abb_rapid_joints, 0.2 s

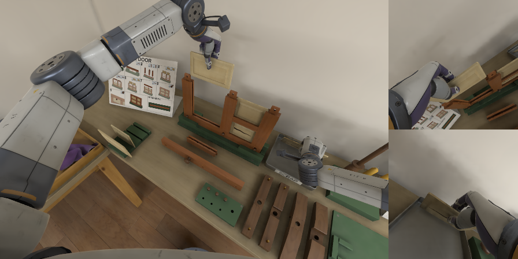R joints 49 63 -93 96 -19 -65 121, 574 -450 75, 46 -28 -84, 73 -42 54, 5, tips 16 38 125, 21 58 126, 4 58 126, -10 41 66, -21 39 60. L joints 90 13 -72 64 72 -69 17, 703 -13 385, 0 -2 -100, -84 54 -2, 5, tips 16 -37 125, 22 -57 127, 5 -56 126, -10 -40 66, -22 -39 59. Torso joints 830. Base. Head 4 50. Camera 128 6 697, 64 5 -77, 7 -100 0
T_ROB_R: MoveAbsJ [49.4,63.2,-93.1,95.9,-19.0,-64.6,120.6], vmax, fine, tool0;
T_ROB_R: g_MoveTo 4.8;
T_ROB_R: Set_thumb [15.6,37.9,124.8];
T_ROB_R: Set_index [21.5,57.6,126.0];
T_ROB_R: Set_middle [3.6,57.8,125.9];
T_ROB_R: Set_ring [-9.7,40.5,65.9];
T_ROB_R: Set_little [-21.3,39.0,59.9];
T_ROB_L: MoveAbsJ [89.7,12.9,-72.2,63.5,71.7,-69.0,17.2], vmax, fine, tool0;
T_ROB_L: g_MoveTo 4.6;
T_ROB_L: Set_thumb [16.5,-37.3,125.0];
T_ROB_L: Set_index [22.0,-57.4,126.9];
T_ROB_L: Set_middle [4.7,-56.4,126.0];
T_ROB_L: Set_ring [-9.6,-40.2,66.2];
T_ROB_L: Set_little [-21.5,-39.2,59.2];
Set_torso [829.7];
Set_base [0.0,0.0,0.0];
Set_head [4.1,50.1];

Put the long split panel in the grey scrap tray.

T_ROB_R: MoveAbsJ [48.6,62.1,-93.0,93.9,-20.0,-64.3,121.3], vmax, fine, tool0;
T_ROB_R: g_MoveTo 0.0;
T_ROB_R: Set_thumb [15.9,60.6,115.9];
T_ROB_R: Set_index [20.4,44.3,120.3];
T_ROB_R: Set_middle [4.1,49.3,122.1];
T_ROB_R: Set_little [-21.1,39.0,60.0];
T_ROB_L: MoveAbsJ [87.7,13.8,-72.4,65.2,70.5,-67.2,17.7], vmax, fine, tool0;
T_ROB_L: g_MoveTo 0.0;
T_ROB_L: Set_thumb [16.1,-60.5,115.5];
T_ROB_L: Set_index [20.9,-47.1,123.4];
T_ROB_L: Set_middle [4.9,-43.9,119.8];
T_ROB_L: Set_ring [-9.6,-39.7,65.5];
T_ROB_L: Set_little [-21.4,-39.3,59.2];
Set_base [-0.1,0.0,0.0];
